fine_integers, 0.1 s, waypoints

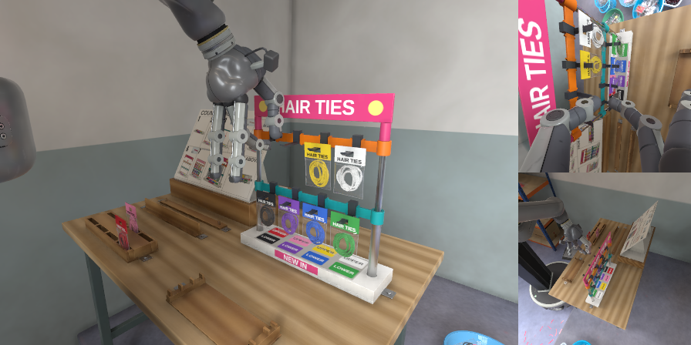R 513 -211 302, 41 -35 -84, -74 41 -54, 12, tips 0 -18 176, 30 125 157, 0 17 178, -30 125 157. Base. Camera -41 -343 375, 93 26 -25, 26 -96 -1
51293,-21051,30174,-13966,24713,-7912,1163,0,-1836,17557,3034,12506,15670,0,1656,17783,-3034,12451,15689,0,0,0

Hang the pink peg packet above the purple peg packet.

52987,-11362,27538,-14361,25261,-7046,1219,0,-1897,17553,3034,12412,15670,0,1667,17778,-3034,12404,15747,4,-2,-3
